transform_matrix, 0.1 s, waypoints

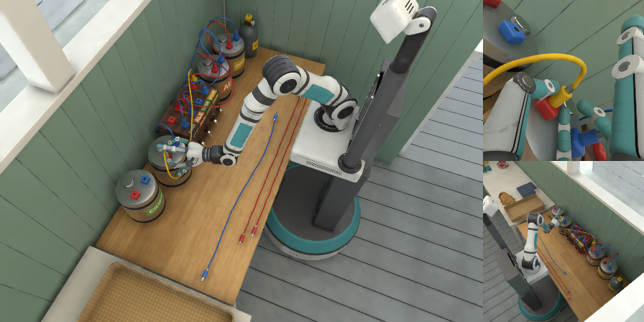R 624 391 222, 95 29 -11, 29 -96 -2, 34, tips 0 -22 145, 101 -33 139, 15 24 144, -14 21 148, -111 -36 130. Base. Camera 65 958 1395, 20 -47 -86, -92 -38 0
matrix: 0.108 0.292 0.950 0.624 0.017 -0.956 0.292 0.391 0.994 -0.016 -0.108 0.222; gripper: 0.034; thumb: 0.000 -0.022 0.145; index: 0.101 -0.033 0.139; middle: 0.015 0.024 0.144; ring: -0.014 0.021 0.148; little: -0.111 -0.036 0.130
base: 0.000 0.000 0.000

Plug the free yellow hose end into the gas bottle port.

matrix: 0.104 0.292 0.951 0.625 0.011 -0.956 0.293 0.390 0.995 -0.020 -0.102 0.228; gripper: 0.032; index: 0.100 -0.032 0.140; middle: 0.016 0.024 0.144; ring: -0.013 0.021 0.144; little: -0.111 -0.036 0.129
